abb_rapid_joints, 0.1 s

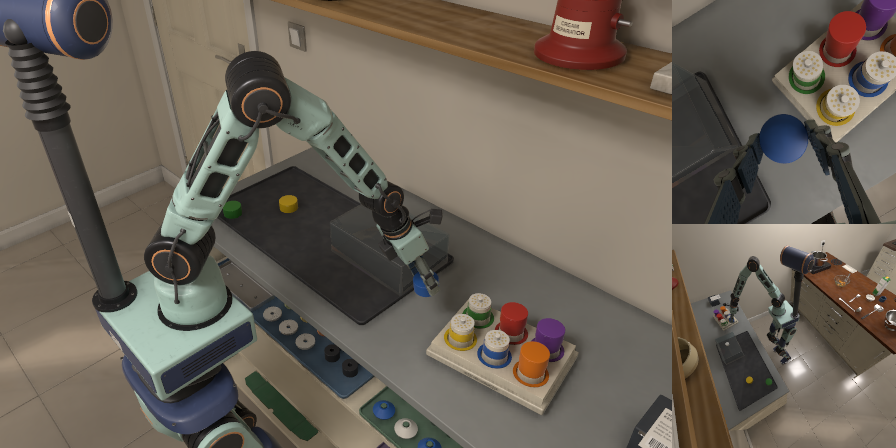R joints 49 26 24 124 -28 11 14, 481 -216 966, 38 -11 -92, -28 -96 0, 57. Torso joints 411. Base. Camera -310 -869 1865, 52 62 -59, 75 -66 -5
MoveAbsJ [49.3,25.7,24.2,124.1,-28.1,10.6,13.8], vmax, fine, tool0;
g_MoveTo 56.7;
Set_torso [411.3];
Set_base [0.0,0.0,0.0];

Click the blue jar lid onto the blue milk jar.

MoveAbsJ [52.3,28.5,22.2,118.7,-27.6,12.0,14.1], vmax, fine, tool0;
g_MoveTo 47.6;
Set_base [0.0,-0.1,0.0];
